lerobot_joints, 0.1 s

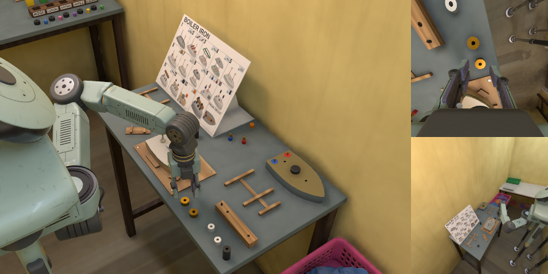R joints -73 108 72 135 65 90 -136, 540 6 57, 0 1 -100, -95 32 0, 43. Torso joints 604. Base. Camera 122 -726 1023, 41 62 -67, 83 -55 0
{"j1.pos": -73.2, "j2.pos": 107.7, "j3.pos": 72.4, "j4.pos": 135.3, "j5.pos": 65.5, "j6.pos": 89.6, "j7.pos": -135.7, "grip.pos": 36, "t1.pos": 604.4, "forward.pos": 0.0, "left.pos": 0.0, "turn_left.pos": 0.0}

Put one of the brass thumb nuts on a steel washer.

{"j1.pos": -73.3, "j2.pos": 106.6, "j3.pos": 75.8, "j4.pos": 136.9, "j5.pos": 68.6, "j6.pos": 87.7, "j7.pos": -136.2, "grip.pos": 36, "t1.pos": 604.4, "forward.pos": 0.0, "left.pos": 0.2, "turn_left.pos": 0.0}
